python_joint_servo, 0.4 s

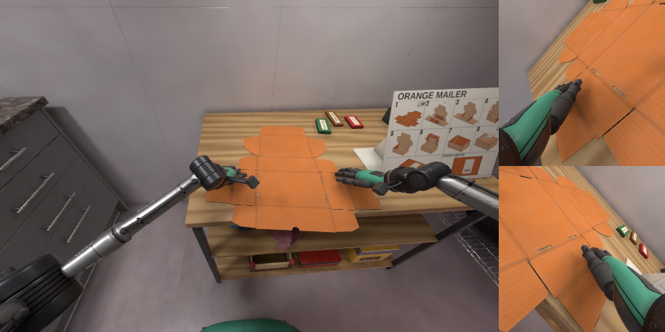R joints 10 73 -20 102 67 -44 5, 475 -387 774, -7 -1 -100, 97 25 -7, 30, tips 56 104 74, 27 144 97, 3 153 100, -17 145 97, -40 121 88. L joints 43 24 -55 100 21 -76 41, 513 31 775, -6 3 -100, -97 25 7, 30, tips 55 -104 74, 27 -144 97, 5 -155 100, -17 -145 97, -39 -121 88. Torso joints 234. Base. Head -4 38. Camera 144 -7 1287, 70 -5 -72, -7 -100 1
right.servo_j([0.179, 1.279, -0.354, 1.787, 1.170, -0.770, 0.085])
right.gripper.move(0.030)
right.move_thumb(0.056, 0.104, 0.074)
right.move_index(0.027, 0.144, 0.097)
right.move_middle(0.003, 0.153, 0.100)
right.move_ring(-0.017, 0.145, 0.097)
right.move_little(-0.040, 0.121, 0.088)
left.servo_j([0.756, 0.427, -0.953, 1.740, 0.367, -1.323, 0.709])
left.gripper.move(0.030)
left.move_thumb(0.055, -0.104, 0.074)
left.move_index(0.027, -0.144, 0.097)
left.move_middle(0.005, -0.155, 0.100)
left.move_ring(-0.017, -0.145, 0.097)
left.move_little(-0.039, -0.121, 0.088)
torso.move(0.234)
base.move(0.000, 0.000, 0.000)
head.move(-0.069, 0.664)

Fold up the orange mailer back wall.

right.servo_j([0.151, 1.264, -0.371, 1.953, 0.991, -0.824, 0.303])
right.gripper.move(0.028)
right.move_index(0.027, 0.144, 0.096)
right.move_middle(0.006, 0.151, 0.102)
right.move_ring(-0.018, 0.145, 0.097)
right.move_little(-0.040, 0.122, 0.086)
left.servo_j([0.655, 0.638, -0.905, 1.949, 0.424, -1.312, 0.722])
left.gripper.move(0.028)
left.move_index(0.027, -0.145, 0.095)
left.move_middle(0.004, -0.152, 0.102)
left.move_ring(-0.018, -0.145, 0.097)
left.move_little(-0.040, -0.123, 0.085)
torso.move(0.233)
